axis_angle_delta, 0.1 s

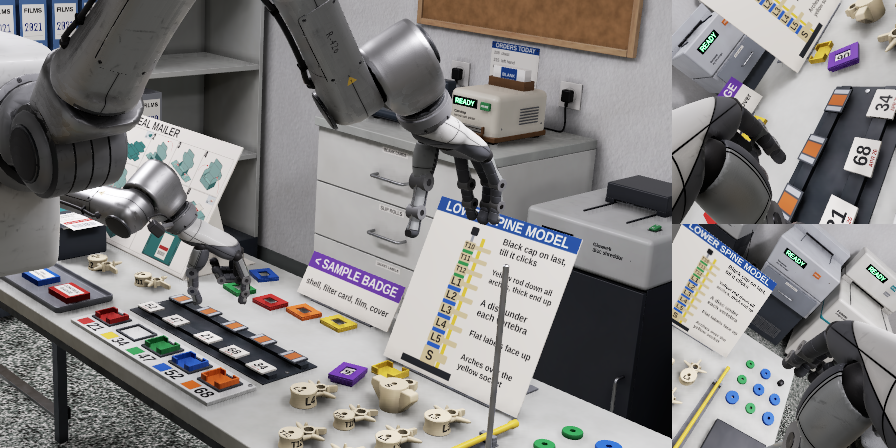R 487 -427 400, 0 0 -100, 100 0 0, 104, tips 9 -10 133, 25 112 135, 7 113 135, -11 113 131. L 564 173 87, 7 4 -100, -84 54 -4, 40, tips 12 -12 134, 17 -90 136, 7 -47 80, -11 -43 71. Base. Camera -470 -1332 782, 62 73 -29, 77 -64 5

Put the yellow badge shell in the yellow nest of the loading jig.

right position: 0.0 0.0 0.0; rotation: 0.93 -0.32 0.16 0.1
left position: 2.6 -4.6 0.1; rotation: 0.07 -0.09 -0.99 11.1; thumb: 0.0 0.1 0.0; index: 0.0 0.1 0.0; middle: 0.0 0.0 0.0; ring: 0.0 0.0 0.0
base: 0.0 0.0 0.0
